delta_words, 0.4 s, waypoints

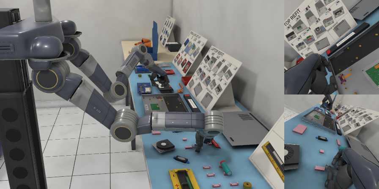R 219 617 1011, -12 98 17, 22 -14 97, 12, tips 17 28 107, 18 66 108, 6 44 74, -10 40 66, -21 39 59. L 97 548 1537, 0 100 -1, -100 0 -9, 4, tips 18 -33 106, 19 -61 108, 6 -43 74, -10 -40 66, -22 -39 60. Base. Camera 620, 0 36 93, 100 0 0

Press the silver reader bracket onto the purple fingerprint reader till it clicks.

R right 0 close 9t500505500i501491500m500500500r500500500l500500500 L right 0 tipaway 0 open 1t500501501i500500500m500500500r500499499l500499499 B500500500
